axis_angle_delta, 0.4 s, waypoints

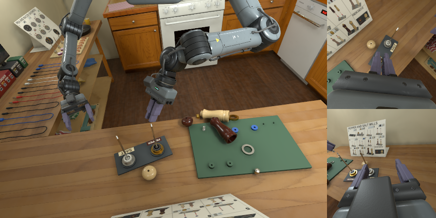R 580 -171 186, 70 69 -18, 70 -71 0, 78. L 527 115 223, 51 -31 -80, -52 -86 0, 11. Base. Camera 898 328 686, -64 -28 -71, -29 95 -11

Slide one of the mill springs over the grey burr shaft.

right position: 0.0 0.0 0.0; rotation: -0.74 -0.50 0.46 0.1
left position: 0.8 -0.7 -10.7; rotation: 0.05 0.03 1.00 0.5; gripper: 0.0
base: 0.0 0.0 0.0
